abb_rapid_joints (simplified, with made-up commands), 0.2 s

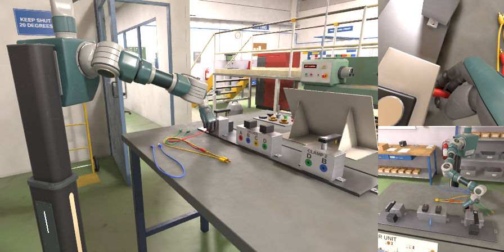R joints 58 45 -63 65 -128 97 -20, 595 -395 44, 36 5 -93, -71 -63 -31, 0, tips 12 41 122, 24 52 125, 4 48 123, -10 43 56, -22 42 51. Torso joints 805. Base. Camera -663 -704 415, 91 32 -26, 33 -95 -2
MoveAbsJ [57.9,45.4,-62.9,65.4,-127.9,97.0,-20.3], v10, fine, tool0;
g_MoveTo 0.0;
Set_thumb [11.7,41.0,122.2];
Set_index [24.4,52.2,125.0];
Set_middle [4.3,48.0,123.4];
Set_ring [-10.3,42.7,55.9];
Set_little [-21.8,41.7,51.0];
Set_torso [805.2];
Set_base [0.0,0.0,0.0];

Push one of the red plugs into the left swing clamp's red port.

MoveAbsJ [57.4,45.9,-62.8,66.8,-128.2,97.1,-19.2], v30, fine, tool0;
Set_thumb [11.7,40.0,122.2];
Set_index [24.4,53.2,125.0];
Set_middle [4.6,49.0,123.3];
Set_ring [-10.5,42.4,56.0];
Set_little [-21.4,41.7,51.0];
Set_base [0.1,-0.1,0.0];
